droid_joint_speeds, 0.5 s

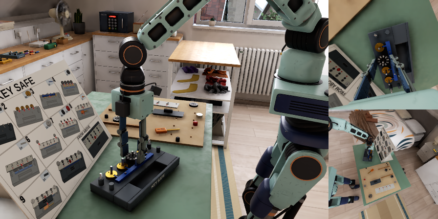R joints -59 55 -20 82 23 47 130, 434 414 58, 0 0 -100, -99 16 0, 45. Torso joints 438. Base. Camera 120 995 476, 33 -86 -40, -92 -38 5

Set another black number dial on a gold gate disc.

[0.09, -0.18, -0.03, 0.04, -0.07, 0.13, -0.15, 0.67, 0.000, 0.000, 0.000, 0.000]
